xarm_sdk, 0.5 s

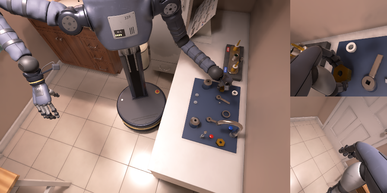R 351 -409 323, 0 0 -100, 100 0 0, 96, tips 15 -12 123, 21 106 124, 4 106 125, -13 107 122, -28 104 102. L 333 540 61, 1 0 -100, 10 -99 0, 36, tips 15 -20 124, 24 -71 126, 6 -72 125, -10 -42 56, -22 -42 51. Base. Camera 800 0 1011, -49 3 -87, 21 97 -8
right.set_servo_cartesian([351.5, -408.6, 323.0, -180.0, 0.0, 90.0])
right.set_gripper_position(850)
right.move_thumb(14.9, -12.1, 123.1)
right.move_index(21.1, 105.7, 124.2)
right.move_middle(3.9, 106.3, 125.3)
right.move_ring(-12.5, 106.7, 121.6)
right.move_little(-28.2, 104.4, 102.2)
left.set_servo_cartesian([332.5, 539.7, 61.4, -179.9, -0.3, 6.0])
left.set_gripper_position(319)
left.move_thumb(15.1, -20.5, 124.1)
left.move_index(23.6, -71.2, 125.5)
left.move_middle(5.9, -71.7, 124.9)
left.move_ring(-10.4, -42.1, 55.8)
left.move_little(-22.1, -42.2, 50.8)
base.move(0.0, 0.0, 0.0)

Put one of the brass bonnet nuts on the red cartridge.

right.set_servo_cartesian([351.2, -408.9, 323.0, -180.0, 0.0, 90.0])
right.move_thumb(14.9, -12.0, 123.1)
left.set_servo_cartesian([244.0, 545.6, 106.5, -179.9, -0.1, 16.6])
left.set_gripper_position(190)
left.move_thumb(16.9, -37.4, 120.5)
left.move_index(22.6, -61.3, 123.5)
left.move_middle(5.6, -64.1, 122.7)
left.move_ring(-10.7, -42.3, 55.7)
left.move_little(-21.4, -41.4, 51.4)
